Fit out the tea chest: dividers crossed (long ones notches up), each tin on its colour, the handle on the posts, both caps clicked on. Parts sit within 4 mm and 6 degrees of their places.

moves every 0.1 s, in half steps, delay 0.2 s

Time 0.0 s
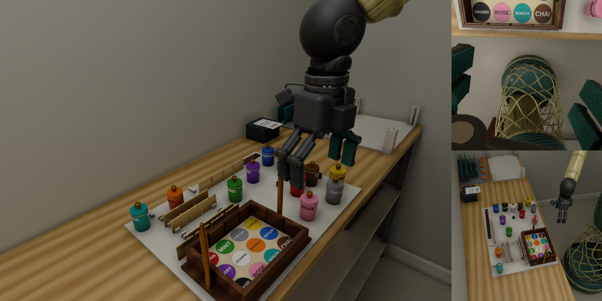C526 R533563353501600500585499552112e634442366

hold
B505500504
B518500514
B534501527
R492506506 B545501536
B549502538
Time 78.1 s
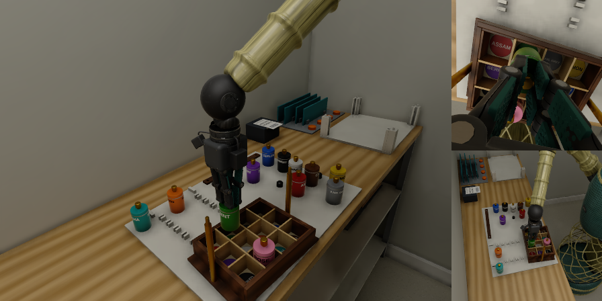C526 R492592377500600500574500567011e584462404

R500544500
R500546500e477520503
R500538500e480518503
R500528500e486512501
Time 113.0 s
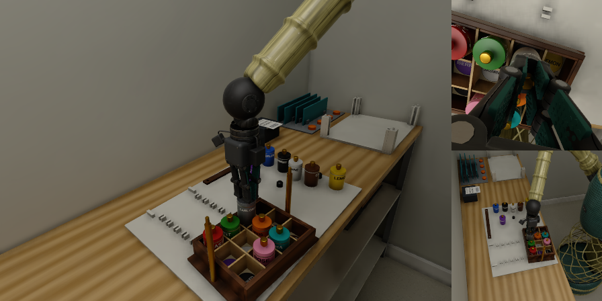C526 R502598386500600500574500567011e590461408

R500528500
R500514500
hold
hold
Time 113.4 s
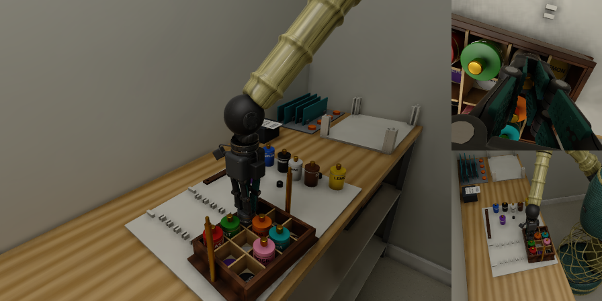C526 R502605386500600500574500567011e586464409

R500500500500500500517
hold
hold
hold
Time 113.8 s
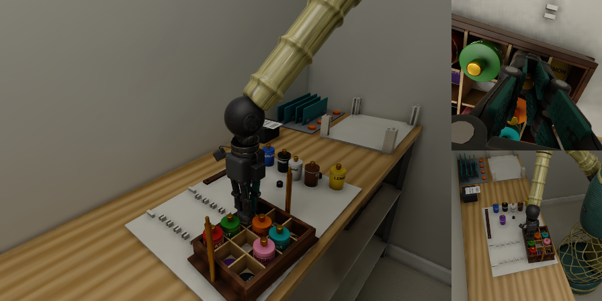C526 R502605386500600500574500567012e586464409

R500492500
R500476500
R501452504
R502426512e547476511
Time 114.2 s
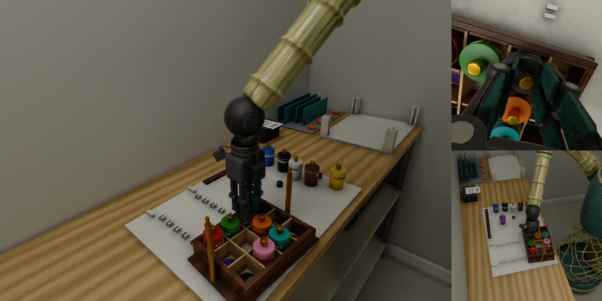C526 R502604386500600500574500567028e587463408

R505422532500500500516
R510440561
R512468583
R512496595e540522550
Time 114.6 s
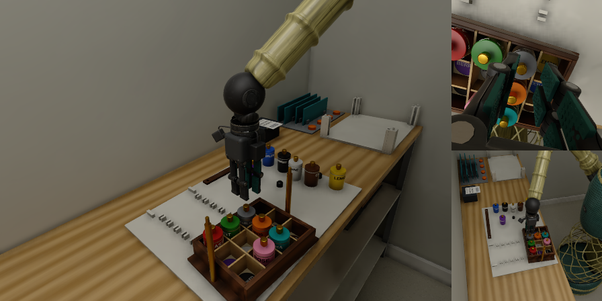C526 R503591390500600501574500567030e595459410

R514512604
R515520606
R515520606
R514522604e526534549
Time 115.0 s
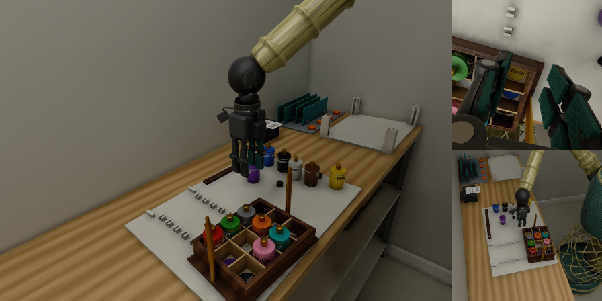C526 R506589412500600500574500567044e606464422

R515520606e526536549
R515520606e524536543
R513518594e520532535
R509516579
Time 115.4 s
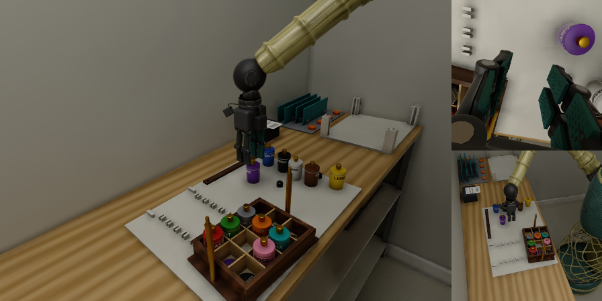C526 R509593435500600500574500567044e611472433

R506518556
R505524532
R502520512
hold
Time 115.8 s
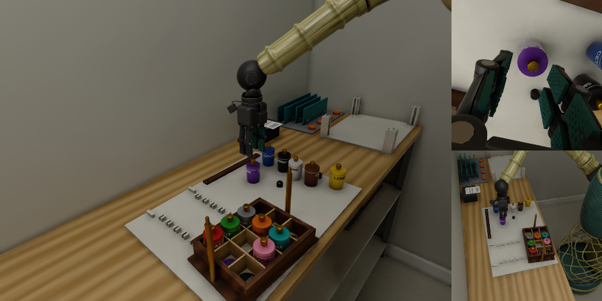C526 R511597449500600500574500567044e613477437

hold
hold
hold
hold
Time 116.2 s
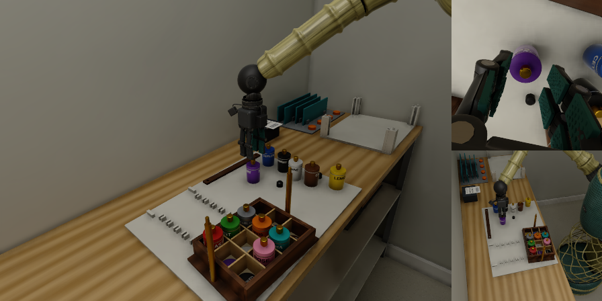C526 R511599451500600500574500567044e612478438

hold
R499500498
R499500498
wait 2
R500512497
R503526498
R503536498
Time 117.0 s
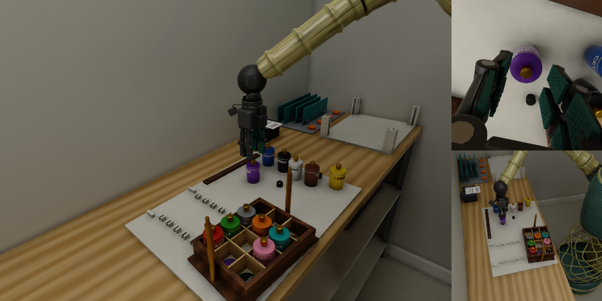C526 R511600451500600500574500567044e612478438

R502534499500500500485e493518511
R502524499
R500510500
hold
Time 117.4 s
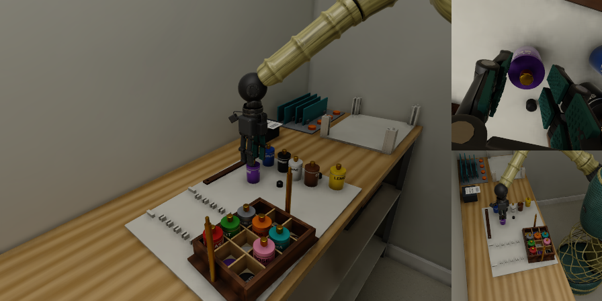C526 R512607450500600500574500567032e610481439

hold
R500500500500500500471
hold
hold
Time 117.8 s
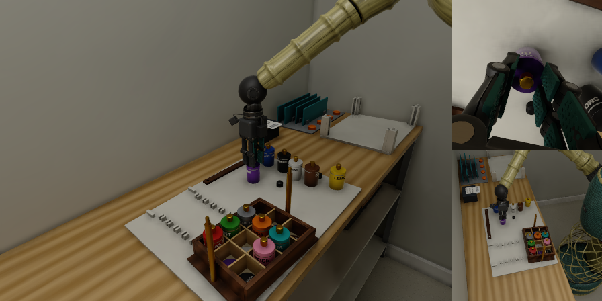C526 R511607450500600500574500567029e610481439

hold
R499490498
R500474497
R500452490
